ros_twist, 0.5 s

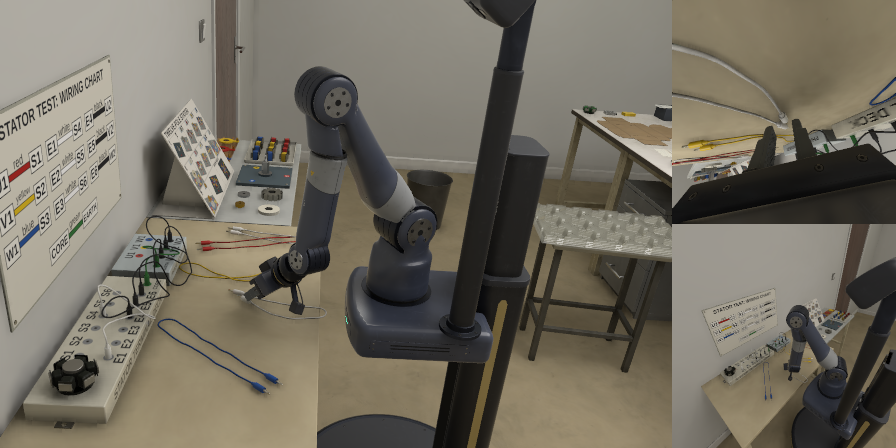R 390 5 40, 54 -46 -70, 64 77 -1, 26. Base. Camera 274 1225 794, -4 -91 -42, -100 2 7

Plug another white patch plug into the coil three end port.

twist: {linear: {x: 0.031, y: -0.025, z: -0.052}, angular: {x: 0.00, y: 0.00, z: 0.00}}
gripper: {position: 0.026}
cmd_vel: {linear: {x: 0.000, y: 0.000}, angular: {z: 0.000}}
